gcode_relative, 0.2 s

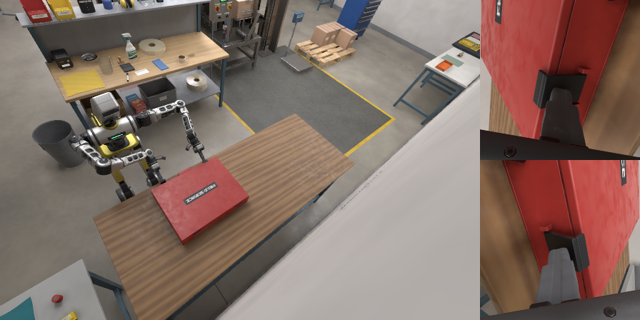R 474 113 89, 82 0 -57, 57 0 82, 0. L 491 456 92, 81 0 -58, -58 0 -81, 0. Base. Camera 1347 -109 1512, -39 45 -80, 62 77 13

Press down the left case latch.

T1 G91 G1 X4.3 Y0.3 Z1.1
T2 G91 G1 X-2.4 Y-0.1 Z0.0 A0.2 B-0.3 C0.1 S0.0
